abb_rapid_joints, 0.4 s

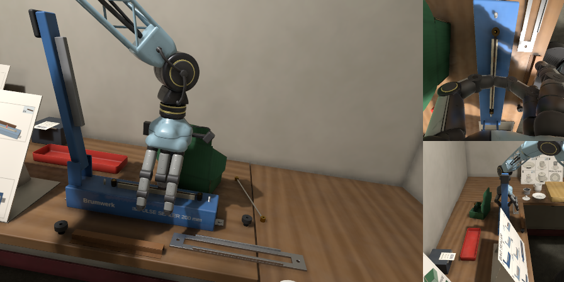R joints -34 47 -51 105 47 52 122, 708 -24 93, -1 0 -100, -94 -33 1, 0, tips 0 -10 156, 30 95 176, 0 8 158, -30 97 176. Torso joints 475. Camera 201 -344 437, 87 36 -34, 43 -90 12
MoveAbsJ [-34.4,47.1,-50.9,105.1,46.6,52.0,121.8], vmax, fine, tool0;
g_MoveTo 0.0;
Set_thumb [0.0,-10.1,156.5];
Set_index [30.3,94.8,176.3];
Set_middle [0.0,7.6,158.2];
Set_ring [-30.3,96.7,175.6];
Set_torso [474.6];

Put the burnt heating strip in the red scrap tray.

MoveAbsJ [-34.2,47.3,-50.8,105.1,46.8,51.8,121.7], vmax, fine, tool0;
g_MoveTo 6.6;
Set_thumb [0.0,-16.3,157.5];
Set_index [30.3,124.6,156.9];
Set_middle [0.0,13.7,160.3];
Set_ring [-30.3,123.2,158.6];
